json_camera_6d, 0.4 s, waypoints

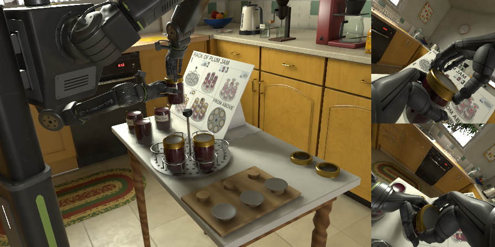R -46 -167 1163, 7 92 38, -30 -34 89, 59, tips 13 6 105, 18 77 106, 3 78 105, -10 74 102, -23 73 92. L -30 -130 1184, 99 9 10, 6 39 -92, 57, tips 12 -3 105, 17 -72 106, 4 -73 106, -11 -75 103, -24 -75 92. Base. Camera 532, -7 -92 -39
{"right": {"position": [-0.046, -0.167, 1.163], "rotation": [-0.950, 0.179, -0.257, -0.305, -0.339, 0.890], "gripper": 0.059, "thumb": [0.013, 0.006, 0.105], "index": [0.018, 0.077, 0.106], "middle": [0.003, 0.078, 0.105], "ring": [-0.010, 0.074, 0.102], "little": [-0.023, 0.073, 0.092]}, "left": {"position": [-0.030, -0.130, 1.184], "rotation": [0.118, -0.918, -0.380, 0.060, 0.388, -0.920], "gripper": 0.057, "thumb": [0.012, -0.003, 0.105], "index": [0.017, -0.072, 0.106], "middle": [0.004, -0.073, 0.106], "ring": [-0.011, -0.075, 0.103], "little": [-0.024, -0.075, 0.092]}, "base": [0.000, 0.000, 0.000]}

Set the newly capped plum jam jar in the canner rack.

{"right": {"position": [-0.046, -0.168, 1.164], "rotation": [-0.986, 0.118, -0.116, -0.152, -0.369, 0.917], "gripper": 0.044, "thumb": [0.014, 0.044, 0.096], "index": [0.017, 0.056, 0.105], "middle": [0.003, 0.065, 0.104], "ring": [-0.010, 0.069, 0.102], "little": [-0.023, 0.074, 0.092]}, "left": {"position": [-0.031, -0.132, 1.184], "rotation": [0.117, -0.925, -0.361, 0.161, 0.377, -0.912], "gripper": 0.042, "thumb": [0.013, -0.043, 0.100], "index": [0.017, -0.049, 0.102], "middle": [0.004, -0.060, 0.104], "ring": [-0.011, -0.068, 0.102], "little": [-0.023, -0.068, 0.093]}, "base": [0.000, 0.000, 0.000]}
